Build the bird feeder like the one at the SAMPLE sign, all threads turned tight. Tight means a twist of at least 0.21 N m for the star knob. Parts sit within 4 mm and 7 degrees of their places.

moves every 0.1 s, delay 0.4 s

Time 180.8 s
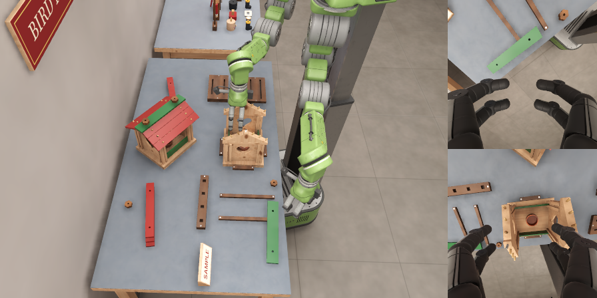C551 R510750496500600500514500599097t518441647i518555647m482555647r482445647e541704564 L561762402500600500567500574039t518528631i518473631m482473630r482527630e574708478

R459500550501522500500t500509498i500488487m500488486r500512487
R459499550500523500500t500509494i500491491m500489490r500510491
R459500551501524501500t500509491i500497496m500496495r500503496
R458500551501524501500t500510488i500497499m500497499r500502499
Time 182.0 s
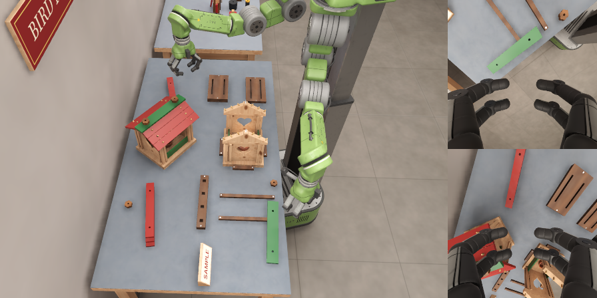C551 R456749561501600500590500544038t518470636i518524629m482523629r482477629e528705585 L561762402500600500567500574039t518528631i518473631m482473630r482527630e574708478

R482547523500506501500r500499500
R489555514
R496560507
R499561503500501502500
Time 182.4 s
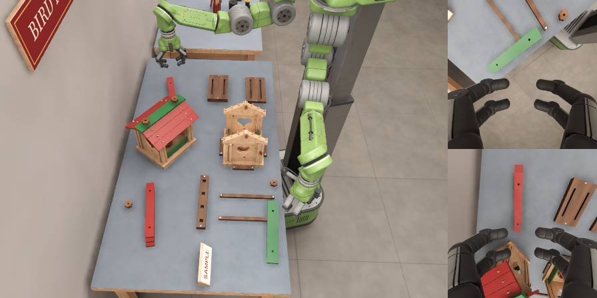C551 R440758580501600500597499524039t518472631i518527631m482527631r482473631e516707589 L561762402500600499567500574039t518528631i518473631m482473630r482527630e574708478

R501556500
R501548500
R501534500
R501520500
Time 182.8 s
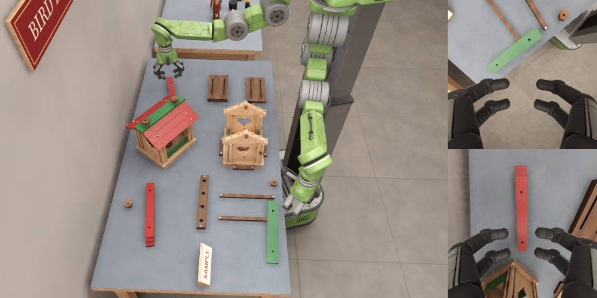C551 R436782585501600500598499520039t518472630i518527631m482527631r482473631e512715592 L561762402500600499567500574039t518528631i518473631m482473630r482527630e574708478

R501509500
hold
hold
hold
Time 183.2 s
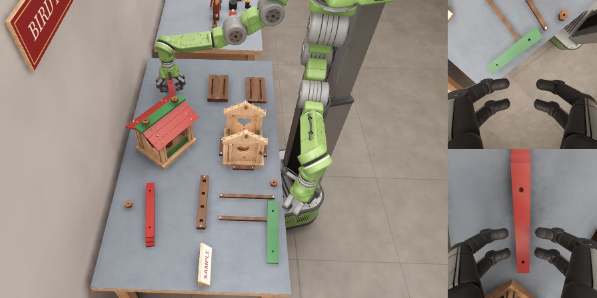C551 R436800585500600500598500520039t518472630i518527631m482527631r482472631e511720592 L561762402500600499567500574039t518528631i518473631m482473630r482527630e574708478

hold
hold
hold
hold
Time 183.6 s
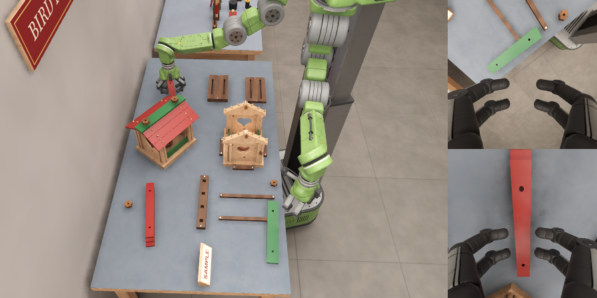C551 R436801585500600500598500520039t518472630i518527631m482527631r482472631e511721591 L561762402500600499567500574039t518528631i518473631m482473630r482527630e574708478

hold
R501503501
R501507501
R501512501
R500514501501500500500
R501512501
R501508501
